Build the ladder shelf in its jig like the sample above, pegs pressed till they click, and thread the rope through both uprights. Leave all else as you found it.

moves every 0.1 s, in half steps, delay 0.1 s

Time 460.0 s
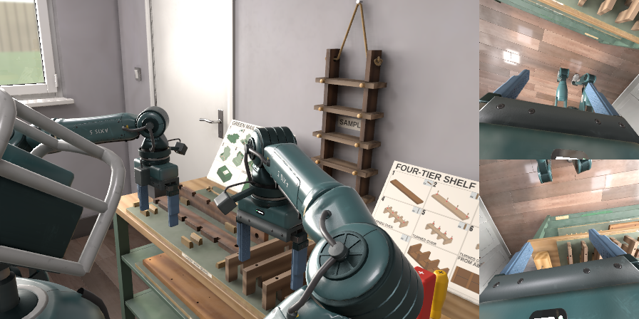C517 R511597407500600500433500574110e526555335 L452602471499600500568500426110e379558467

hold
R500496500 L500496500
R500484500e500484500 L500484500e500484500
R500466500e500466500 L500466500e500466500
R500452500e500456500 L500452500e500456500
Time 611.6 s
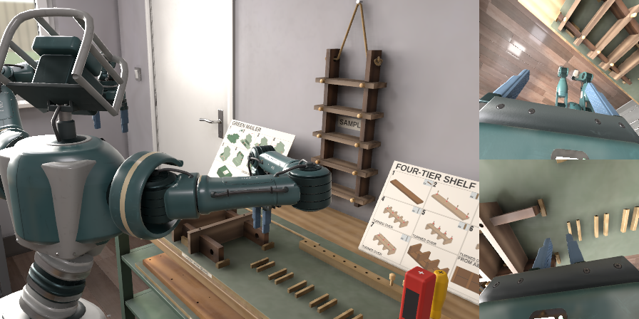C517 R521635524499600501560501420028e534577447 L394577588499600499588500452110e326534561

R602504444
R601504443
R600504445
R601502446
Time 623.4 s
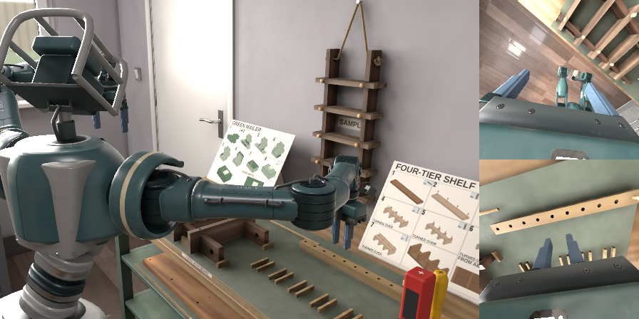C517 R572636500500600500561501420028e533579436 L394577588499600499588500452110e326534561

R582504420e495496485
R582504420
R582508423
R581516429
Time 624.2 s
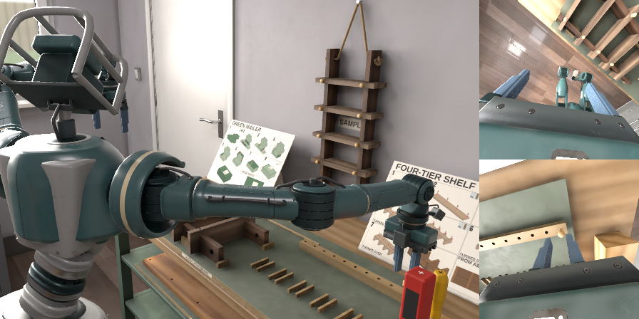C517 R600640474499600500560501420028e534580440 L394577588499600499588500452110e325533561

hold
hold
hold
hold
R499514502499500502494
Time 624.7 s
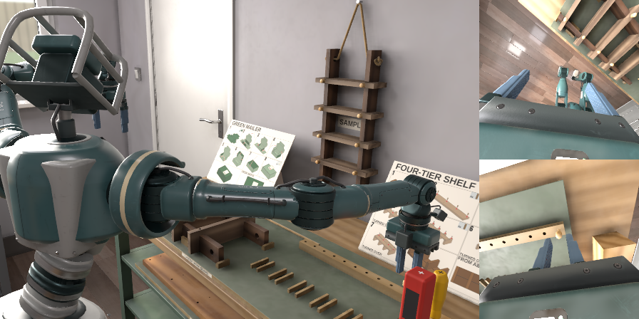C517 R600640474500600500561500420028e534580440 L394577588499600499588500452110e325533561

R499528502
R499534502
R500528500500502500500
R500516500
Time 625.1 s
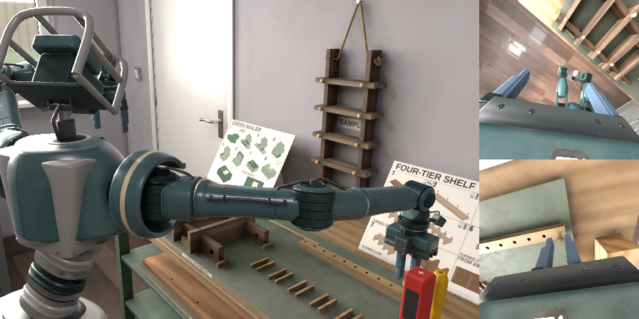C517 R600645474499600500561500420022e534582441 L394577588499600499588500452110e325533561

hold
hold
R500500500500500500478
hold
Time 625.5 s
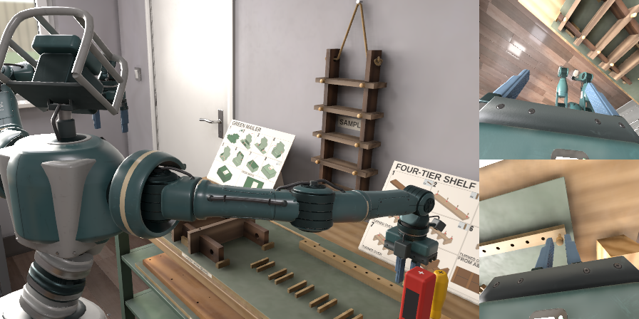C517 R600647474499600500560500420022e534582442 L394577588499600499588500452110e325533561

hold
hold
hold
hold
R500476500
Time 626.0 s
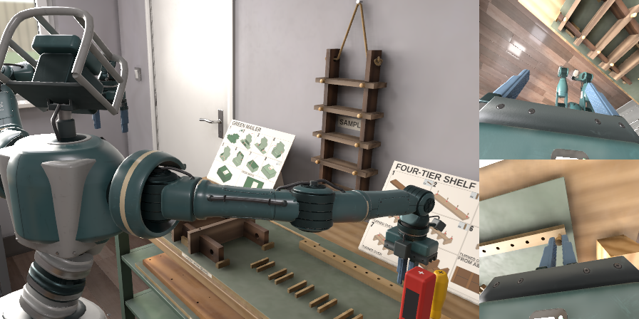C517 R600647474499600500560500420012e534582442 L394577588499600499588500452110e325533561

R499450502
R491442504
R478450510
R457464521
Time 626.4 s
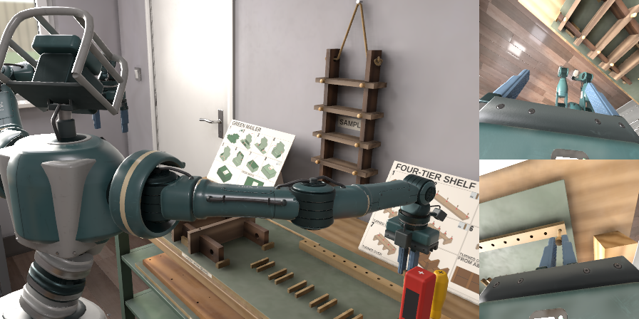C517 R599638475499600500560500420012e533579438 L394577588499600499588500452110e325533561

R435476531
R416482541
R407482547500498500500
R403482550
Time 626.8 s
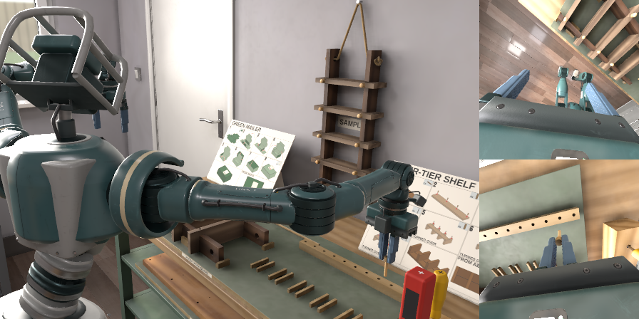C517 R584632482500600500560500420012e531579429 L394577588499600499588500452110e326533561

R402482549
R402482549
R402482549
R401484551
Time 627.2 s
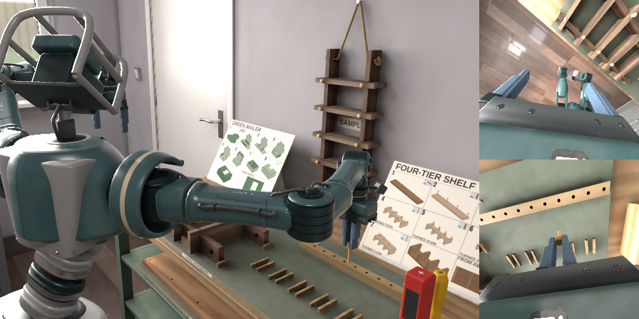C517 R564628492501600499561499420012e530579426 L394577588499600499588500452110e326533561

R401488551
R401494551e507490523 Le501500498
R402496552e508484530
R402496552
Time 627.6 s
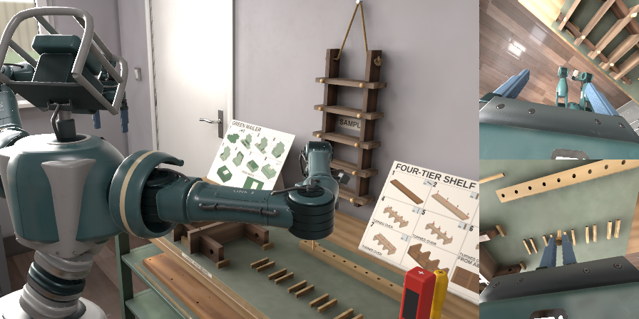C517 R543626503500600499561499420012e531577430 L394577588499600499588500452110e326534561

R401500551
R401502551
R403502550
R403502550
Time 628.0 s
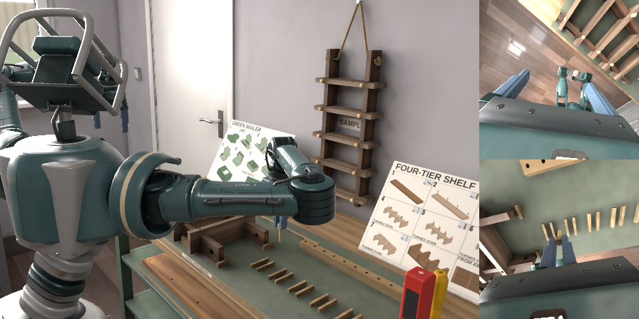C517 R522626513500600499561499420012e534575442 L394577588499600499588500452110e326534561

R403500550
R401500551e500480586
R401500551
R403500550
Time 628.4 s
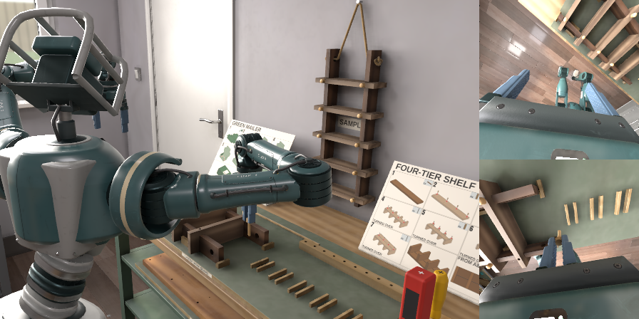C517 R501626524500600499561499421012e534571460 L394577588499600499588500452110e326533561

R403502550
R403504550
R407504547503500499500e469488593
R424506539e470490575
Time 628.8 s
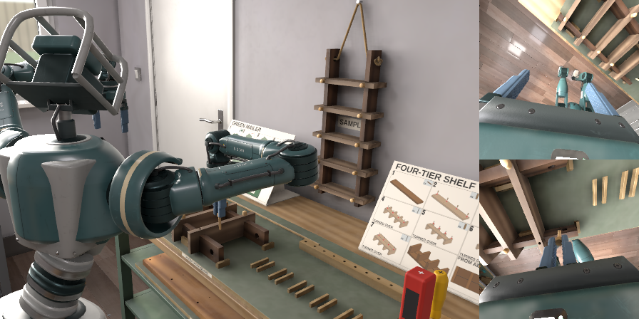C517 R480626534500600499561500420012e528569481 L394577588499600499588500452110e326533561

R446506529e476494553
R472504516e485498529
Re495498509
R500500500
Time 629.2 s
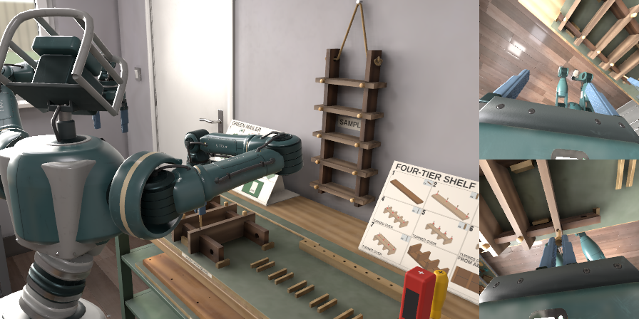C517 R470627539500600500561500420012e525568488 L394577588499600499588500452110e326534561

hold
R500502500
R500512500
R498522499500502500500
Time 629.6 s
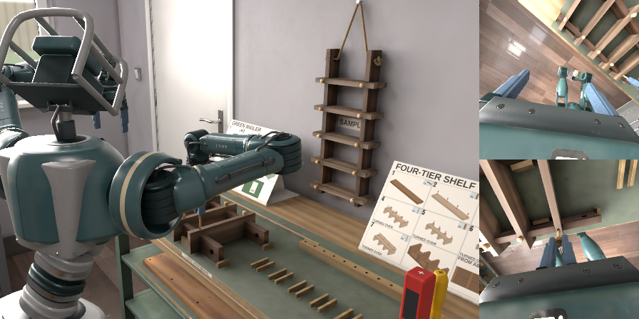C517 R470628539500600501561500420012e525568488 L394577588499600499588500452110e326534561

R498534499
R500542500
R500542500
R500540500
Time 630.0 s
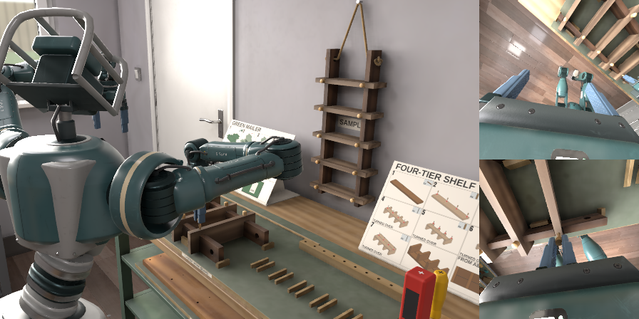C517 R470636540500600501560500420012e525572489 L394577588499600499588500452110e326534561

R500540500
R501540498
R501536498
hold
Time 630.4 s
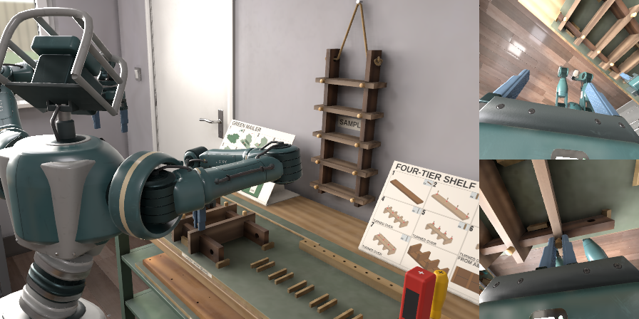C517 R470640540500600501560501420012e525574489 L394577588499600499588500452110e326534561

hold
R501512498499500502510
R500504500500500500507
R500502500
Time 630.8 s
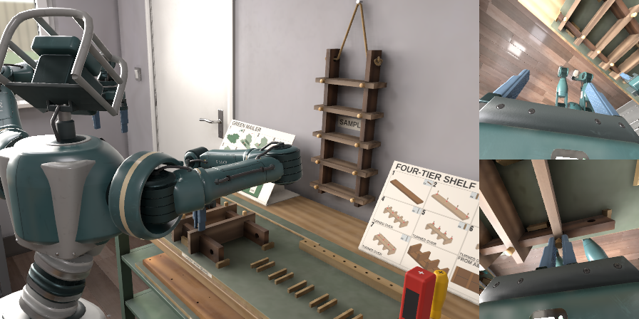C517 R470640540500600501560501420019e525575489 L394577588499600499588500452110e326534561

hold
R501500498
R501496498
R501484498
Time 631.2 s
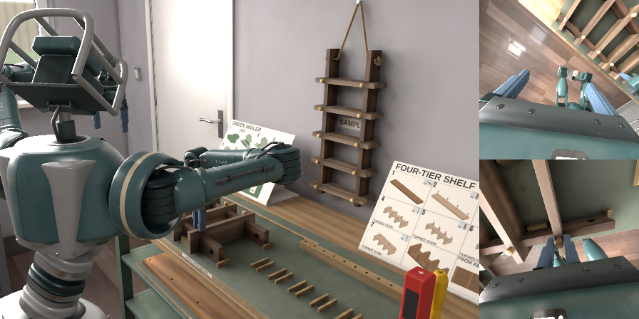C517 R470640539500600501560500420019e525574489 L394577588499600499588500452110e326534561

R500470500499500502500
R500468500
R500472500498500499500
R500484500
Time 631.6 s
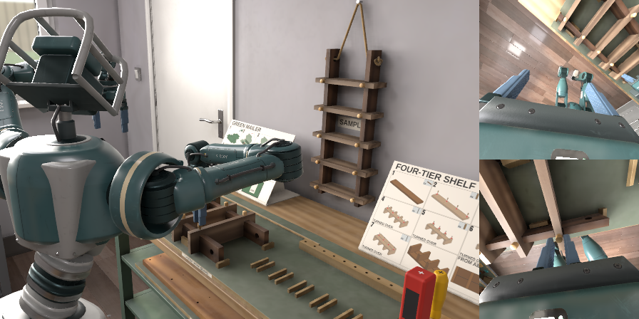C517 R470634539500600500560500420019e525572489 L394577588499600499588500452110e326534561

hold
R500500500
R500500500500500500481
hold
hold
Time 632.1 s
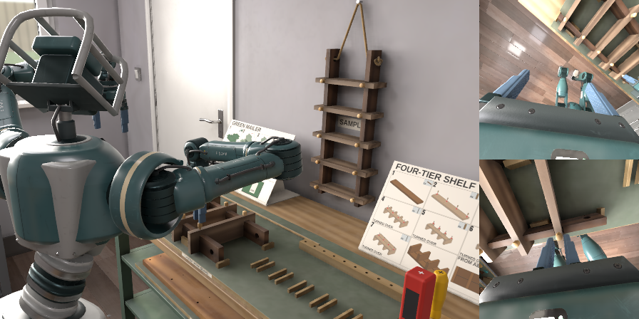C517 R470633539500600500560500420010e525571489 L394577588499600499588500452110e326534561

hold
R500502500
R500514500
R500528500
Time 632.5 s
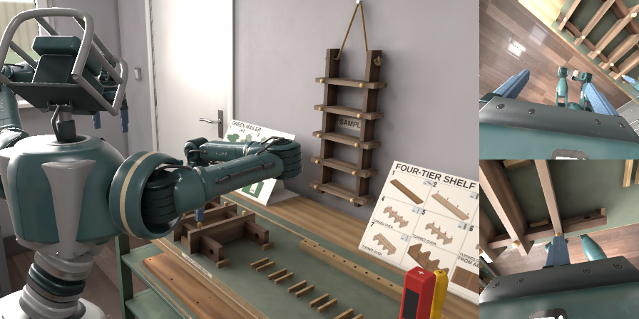C517 R470634539500600500560500420000e525572489 L394577588499600499588500452110e326534561

R500534500
R499538497
R499534497
hold
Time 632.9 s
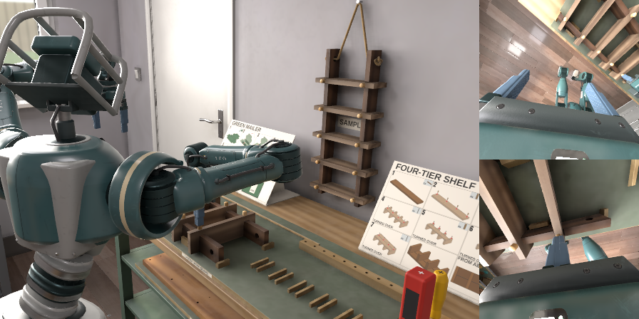C517 R470637540501600501560501420000e525573489 L394577588500600499588500452110e326533561

hold
R503508499499500502532e502498497
R507490500499498502500e502486492
R521482503500490500500
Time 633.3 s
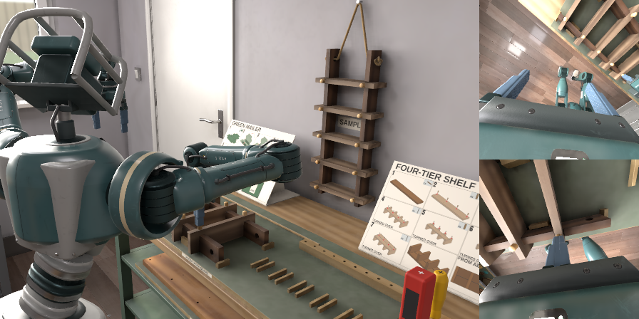C517 R470637540500600501560500420002e525572489 L394577588499600499588500452110e326534561

R535478507501480498500
R558488511500466500500
R580498514500456500500
R593502515500450500500
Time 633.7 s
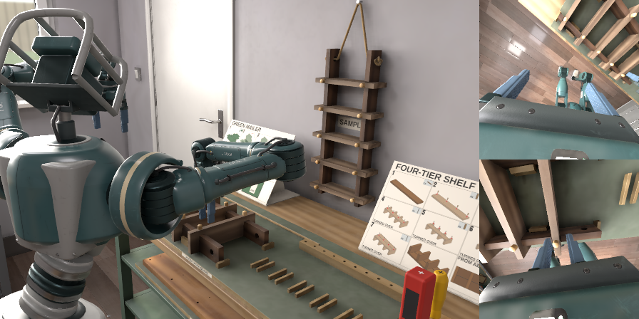C517 R479634541500600501574500433032e528572483 L394577588499600499588500452110e326534561

R599500517500444500500
R603500519498442499500
R603500519498442499500
R603502519500442500500
